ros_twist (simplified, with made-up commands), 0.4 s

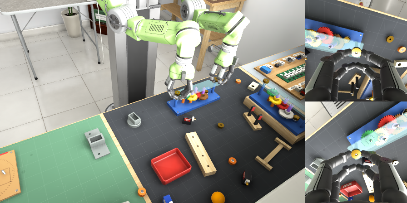R 440 -77 99, 5 -3 -100, 49 87 0, 19, tips 19 -17 146, 18 18 146, -18 6 142, -18 -6 142. L 443 146 99, 4 0 -100, -20 98 -1, 19, tips 18 18 146, 18 -17 146, -18 -8 143, -18 5 142. Base. Camera 952 -525 688, -61 39 -69, 50 87 6

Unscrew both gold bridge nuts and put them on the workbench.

right_twist: {linear: {x: 0.001, y: 0.037, z: 0.000}, angular: {x: 0.00, y: 0.01, z: 2.14}}
right_gripper: {position: 0.004}
right_thumb: {thumb_x: 0.000, thumb_y: -0.001, thumb_z: 0.001}
right_index: {index_x: 0.000, index_y: 0.002, index_z: 0.001}
right_middle: {middle_x: 0.000, middle_y: 0.001, middle_z: 0.002}
right_ring: {ring_x: 0.000, ring_y: -0.004, ring_z: 0.002}
left_twist: {linear: {x: -0.023, y: 0.027, z: -0.001}, angular: {x: 0.00, y: 0.00, z: 2.14}}
left_gripper: {position: 0.004}
left_thumb: {thumb_x: 0.002, thumb_y: -0.003, thumb_z: -0.001}
left_index: {index_x: 0.000, index_y: 0.004, index_z: -0.003}
left_middle: {middle_x: 0.000, middle_y: 0.003, middle_z: -0.002}
left_ring: {ring_x: 0.000, ring_y: -0.004, ring_z: -0.002}
cmd_vel: {linear: {x: 0.000, y: 0.000}, angular: {z: 0.000}}
